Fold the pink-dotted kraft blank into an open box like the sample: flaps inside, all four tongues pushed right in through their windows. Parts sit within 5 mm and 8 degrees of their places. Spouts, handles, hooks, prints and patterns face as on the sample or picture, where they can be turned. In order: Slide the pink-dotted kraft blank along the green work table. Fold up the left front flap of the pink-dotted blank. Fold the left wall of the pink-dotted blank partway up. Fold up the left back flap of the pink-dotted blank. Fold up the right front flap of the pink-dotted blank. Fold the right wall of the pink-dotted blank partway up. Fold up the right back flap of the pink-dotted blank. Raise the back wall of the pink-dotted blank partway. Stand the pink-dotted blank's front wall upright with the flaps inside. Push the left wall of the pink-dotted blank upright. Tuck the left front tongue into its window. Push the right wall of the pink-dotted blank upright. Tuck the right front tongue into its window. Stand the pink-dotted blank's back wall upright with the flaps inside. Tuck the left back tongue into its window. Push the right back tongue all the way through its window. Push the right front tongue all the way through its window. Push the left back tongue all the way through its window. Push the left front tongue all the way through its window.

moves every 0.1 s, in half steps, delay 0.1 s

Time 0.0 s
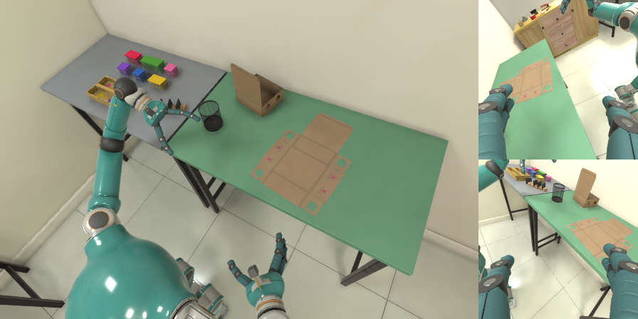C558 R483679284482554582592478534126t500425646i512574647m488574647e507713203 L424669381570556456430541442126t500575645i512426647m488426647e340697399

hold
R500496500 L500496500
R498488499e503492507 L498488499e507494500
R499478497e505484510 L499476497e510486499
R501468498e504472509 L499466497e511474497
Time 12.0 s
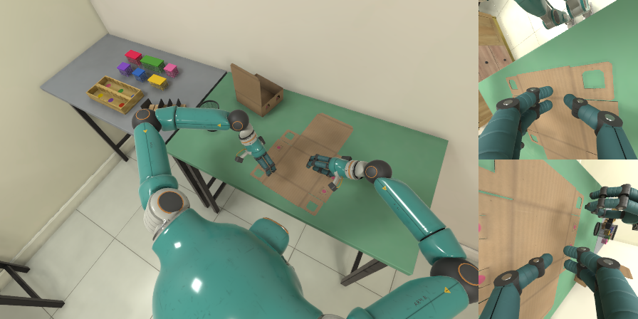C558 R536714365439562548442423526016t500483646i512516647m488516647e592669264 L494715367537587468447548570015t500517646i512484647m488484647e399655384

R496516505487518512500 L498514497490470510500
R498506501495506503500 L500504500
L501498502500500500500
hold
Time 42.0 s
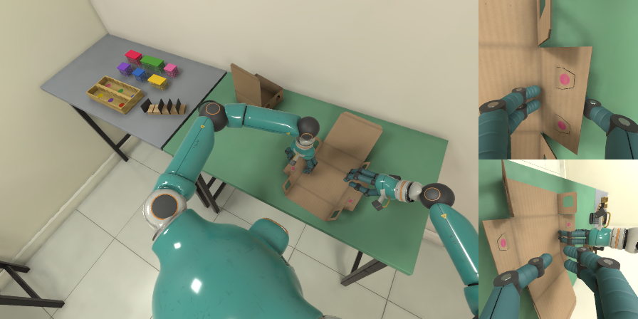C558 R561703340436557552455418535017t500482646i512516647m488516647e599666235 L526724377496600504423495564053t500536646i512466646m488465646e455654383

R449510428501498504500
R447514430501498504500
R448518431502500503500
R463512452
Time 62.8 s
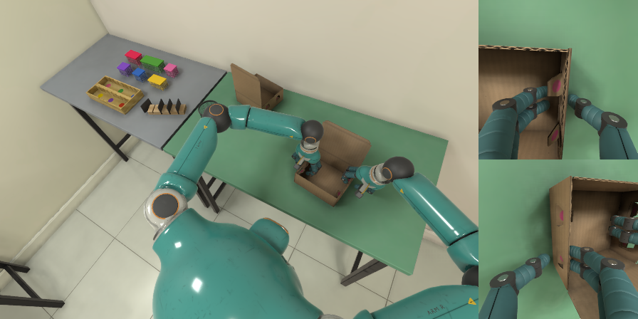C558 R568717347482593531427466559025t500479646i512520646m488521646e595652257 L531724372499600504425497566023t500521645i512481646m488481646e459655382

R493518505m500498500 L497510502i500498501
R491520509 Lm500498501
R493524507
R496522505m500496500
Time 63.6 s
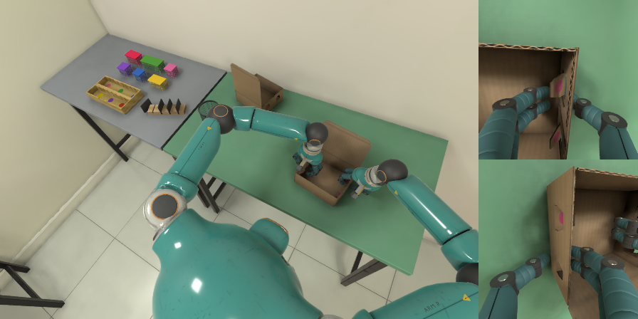C558 R567721349482593532427466559025t500479646i512520646m488522647e595654259 L531724371496600506425493566023t500521645i512481646m488481646e461655381

Rm500495499
Li500497502
Rm500495499 Li500496502m500497501
R503506500m500494498
hold
Lm500497501
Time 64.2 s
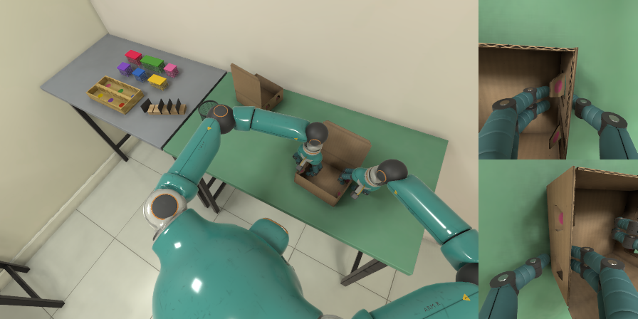C558 R567722349482593532427466559025t500479646i512520646m488521647e595654259 L531724372496600506425493566023t500521645i512481646m488481646e461655381

Lm500497502
Li500496503
R500500497
R496480491497500502500
R488460479493500505500m500494498 Lm500496501
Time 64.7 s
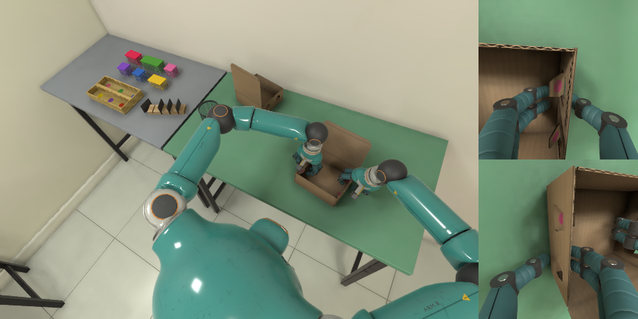C558 R566721348482593531427466559025t500479646i512520646m488520647e595654259 L531724372496600505425494566024t500521645i512481647m488480647e461655381

R475466461490500510500m500499500 Li500495502
R468488449485500513500m500503501
R480504462489500508500
R495508486m500503501
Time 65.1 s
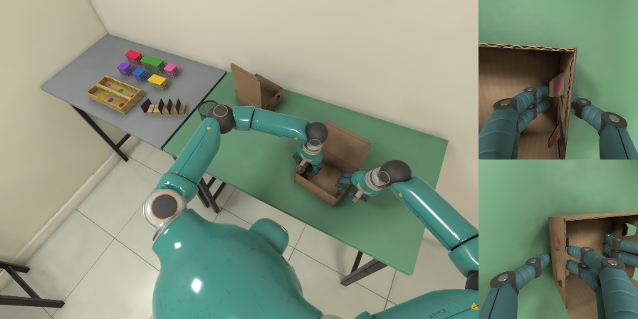C558 R561716339475594523429466562023t500479646i512520646m488518646e596651255 L531724372496600506425493566024t500521645i512480647m488480647e461655381

R502512499
R501514502
R496514505
R493518507i500501501 Li500495501
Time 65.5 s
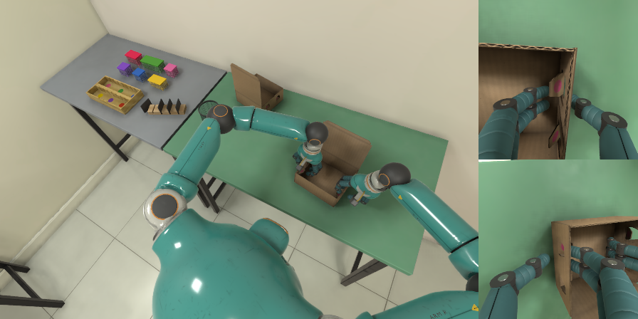C558 R561718339475594523429466562024t500479646i512519646m488519647e596652254 L531724372496600506425493566024t500521645i512480647m488480647e461655381

R493522507
R496522505i500502502 Lm500497500
R500516503
Ri500502502 Li500495502
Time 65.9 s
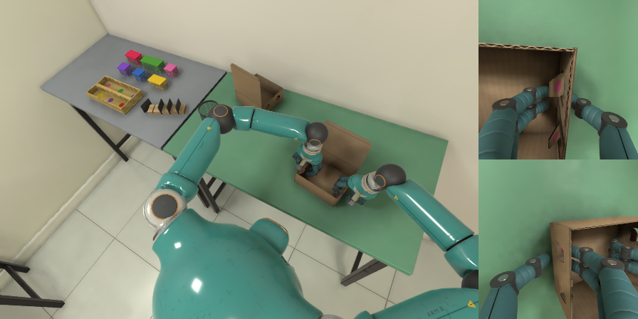C558 R560721340475594523429466562024t500479646i512519646m488519647e596654256 L531724372496600506425493566024t500521645i512480646m488479646e461655381

Lm500498501
Ri500503501
R500502503 L498510501
R501498509494500495500 L497500502497500492500
R504492517489500488500 L496490501494500485500
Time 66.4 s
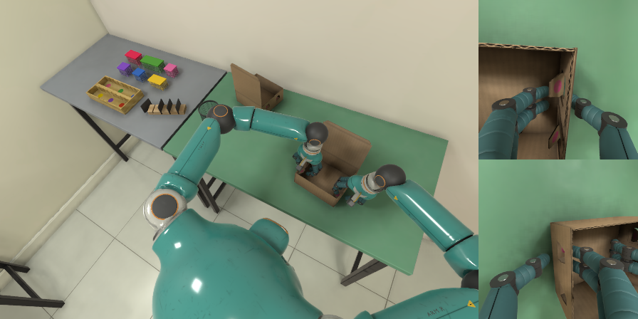C558 R560721340475594523429466562024t500479646i512520647m488519647e596654256 L531724372496600506425493566024t500521645i512480646m488479646e461655381

R504486519490500485500i500500501 L494480499493500480500m500500501
R503490518488500484500i500499500 L494474502493502480500i500501499m500502499
R501512512483500480500i500498499 L499462506488502477500i500504498m500502499
R497532507477500475500e468488562 L505454514482502471500
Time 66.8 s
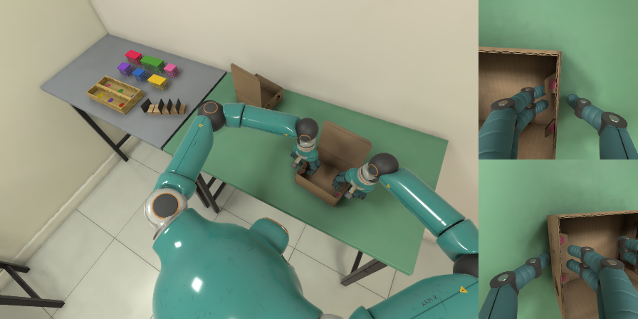C558 R561719343484598515426478564025t500479646i512522648m488519647e593651264 L530720372509600501425506566027t500521645i512476648m488478647e452654384

R496542505476500473500 L510474532480504468500
R496538505479502474500 L513498542481504470500i500501500
R498526501486502483500 L508508529487502482500
R502512499495500493500
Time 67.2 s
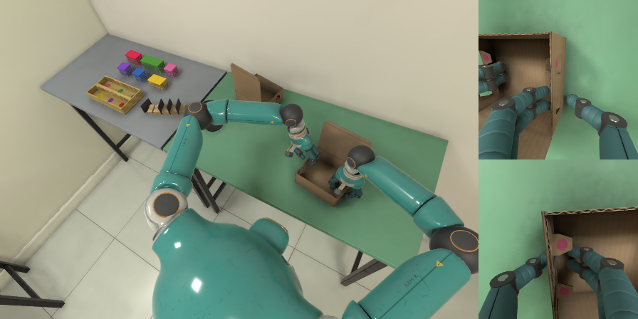C558 R561726344504600499425504566023t500479646i512519646m488519646e585649277 L532714377531594488431531565024t500521645i512479646m488480646e440657387

Ri500503501m500503501
Ri500503502
Ri500503502m500503501
Ri500503502m500503502
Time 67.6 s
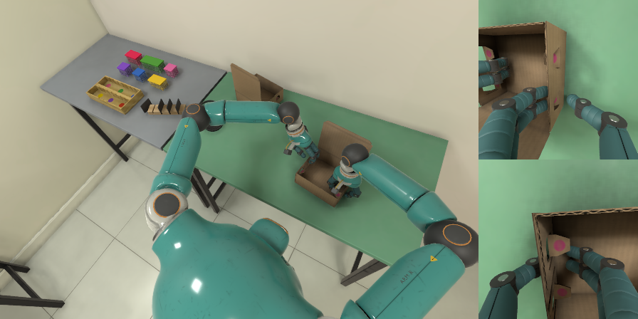C558 R561726344506600497425507566023t500479646i512518645m488518646e584649279 L533714378533593486432534565024t500521645i512480647m488480646e439658387

Rm500504502
Ri500504503 L504500502
Rm500505502
Ri500505503 L501500502
hold
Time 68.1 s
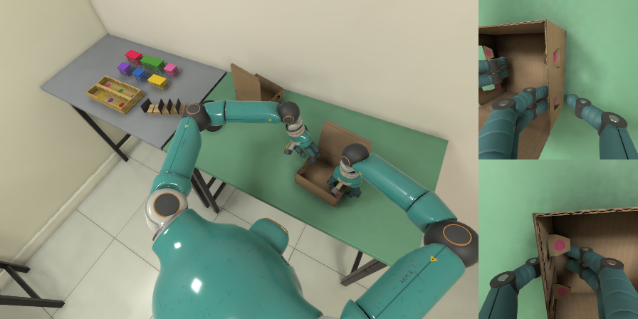C558 R561726344506600497425507566023t500479646i512519646m488519646e584649279 L533714379533593486432534565024t500521645i512480647m488480646e439658387

Rm500505502
Ri500506503 L504500502
Rm500506502 L507500503
L505502504
L501506504
L500510503
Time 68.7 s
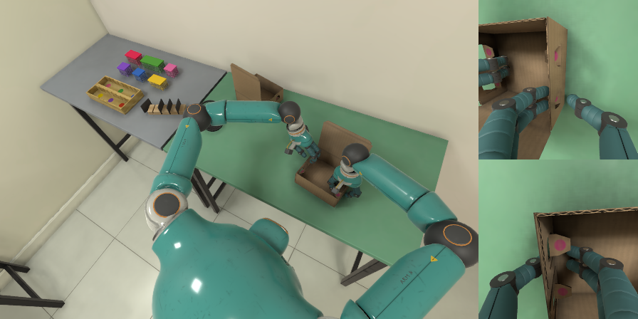C558 R561726344506600497425507566023t500479646i512519646m488519647e584649279 L534714379533593486432534565024t500521645i512480647m488480646e440658387

Ri500507503 L501512502
L504514499
Ri500507502m500506501 L507520495
Rm500506501 L507522495m500502501
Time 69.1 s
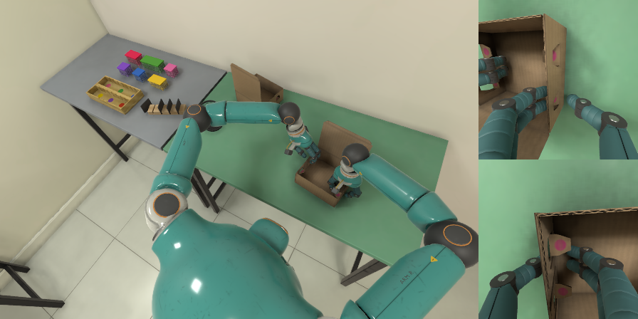C558 R561726344506600497425507566024t500479646i512519647m488520647e584649279 L534716379534593486432534565025t500521645i512480647m488479646e440659387

L505524497
L502520499
Ri500507503 Lm500503500
Rm500506502 L501506502m500504499
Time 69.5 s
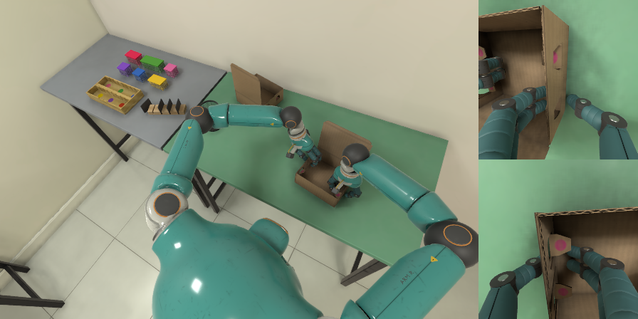C558 R561726344506600497425507566024t500479646i512520646m488520646e584649279 L535719378534593486432534565025t500521645i512480647m488478647e441661387

hold
Lm500504499
Ri500507503 Lm500504499
L495490496500500503500
L489466488496500505500m500505499
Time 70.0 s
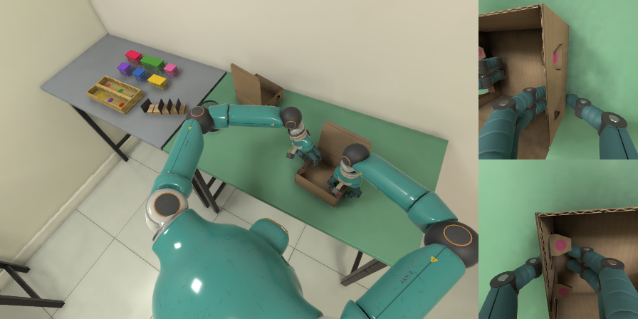C558 R561726344506600497425507566024t500479646i512520646m488520646e585649279 L535720378534593486432534565025t500521645i512480647m488479647e441661387

L473462475491500509500m500503499
Ri500508503 L453482462485500513500m500499500
L458500469487500512500
L479508488
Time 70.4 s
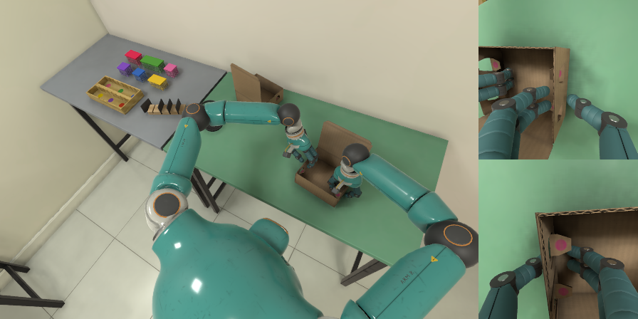C558 R561726344506600497425507566025t500479646i512520646m488520647e585649279 L529714372528594480430534563023t500521645i512480647m488483646e438657387

L496510501m500498500
L501514502
L504516499
L507520495i500501500
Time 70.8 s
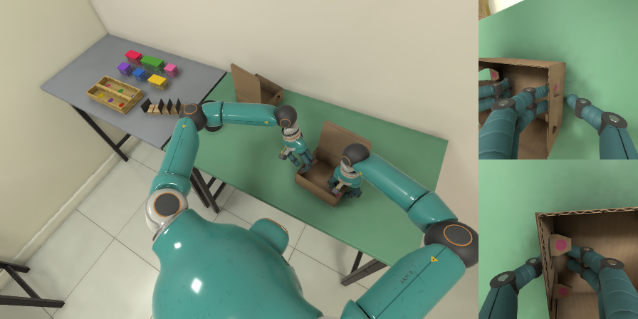C558 R561726344506600497425507566025t500479646i512520646m488521647e585649279 L526715370526594478429534562024t500521645i512479647m488480646e437658388

Ri500508503 L507522495i500502500
Rm500505502 L504524499i500503500
L503518500500500500500
hold
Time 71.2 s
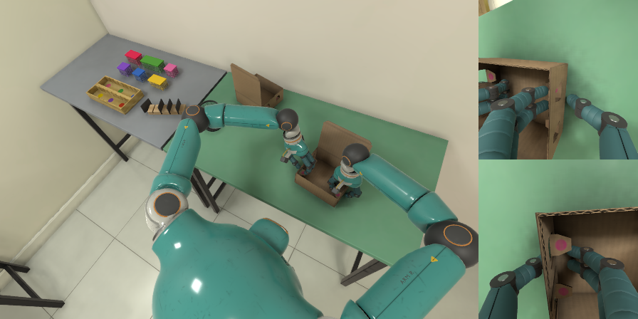C558 R561726344506600497425507566025t500479646i512520646m488521647e584649279 L527719369526594477429534562025t500521645i512478647m488480646e438660387

Rm500504501 Li500504499
hold
Rt500499500i500509503m500505501 Lt500502500i500503499m500499500
R500502497504500502500t500491500i500518502m500514501 L500492503502500499500t500510500i500493500m500490500
R502482496511500509500t500487500i500525501m500520500 L500474503503500498500t500513500i500488500m500487500
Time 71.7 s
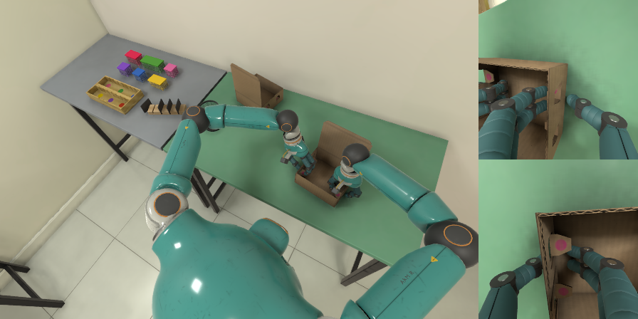C558 R561726344506600497425507566025t500479646i512520646m488521647e585649279 L527719369526594477429535562025t500521645i512478647m488480646e438660387

R502458496515498511500i500525500m500516499 L501458502505500497500e494468499
R502442496517498510500i500507499m500504499 L500456497505500497500e494468499
R499440496514498510500i500495499m500497500 L500462497503500498500t500502500
R499444496513498511500i500490499m500495500 L500468500503500498500i500499500
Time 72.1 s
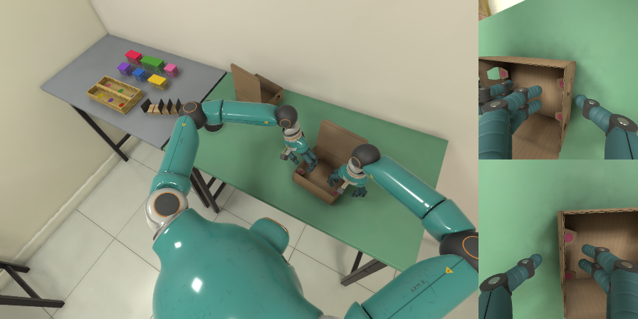C558 R561717344499600507424495565057t500467646i512543648m488538647e589645271 L528711369528594480430534563049t500534645i512468647m488468646e437655388

R507434490518498512500 L494452509505500497500
R519426474523498515500 L484434519507500495500
R530430459524498517500 L472434530505500494500
R542448448522498516500i500499500 L462452537504500495500
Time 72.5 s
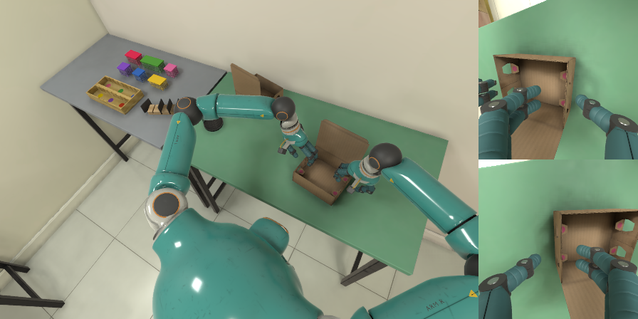C558 R562703341490597521425479562051t500466646i512534647m488533647e593641258 L526700371531594484431534564050t500534645i512467647m488467646e434649388

R535472460513500511500 L469476532503500498500
R517490483505500504500 L487492517
hold
hold
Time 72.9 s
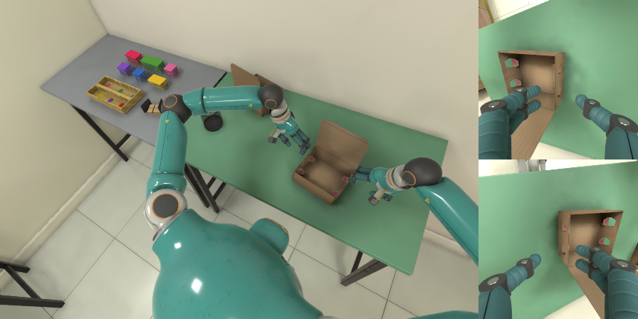C558 R569695333482593531426466559051t500466646i512533647m488533647e597640242 L520693377534593486432534565050t500534645i512467647m488467646e426646388

L500502500
R500502500
hold
R500504500 L499504498
hold
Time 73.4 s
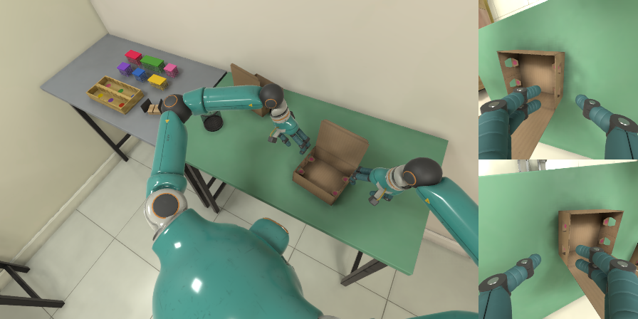C558 R569695333482593531426466559051t500466646i512533647m488533647e597640242 L520693377533593486432534565050t500534645i512467647m488467646e426646388

hold
hold
hold
hold
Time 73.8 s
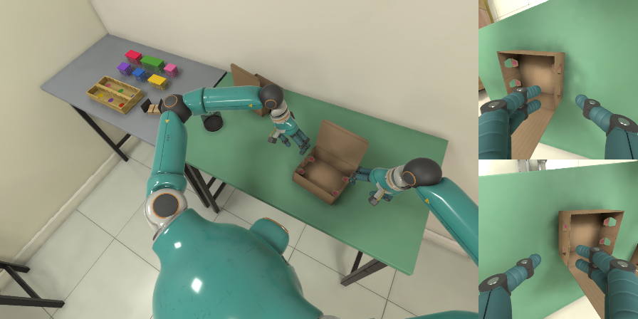C558 R569695333482593531426466559051t500466646i512533647m488533647e597640242 L520693377533593486432534565050t500534645i512467647m488467646e426646388

hold
hold
hold
hold
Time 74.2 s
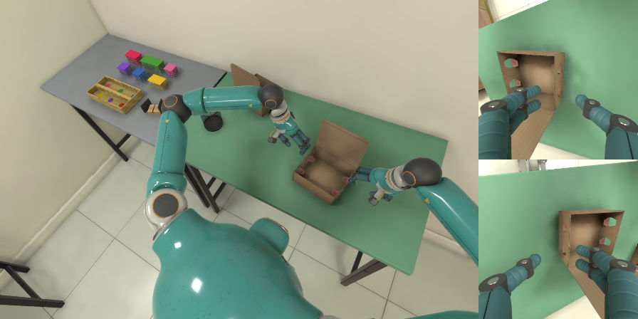C558 R569695333482593531426466559051t500466646i512533647m488533647e597640242 L520693377533593486432534565050t500534645i512467647m488467646e426646388

done
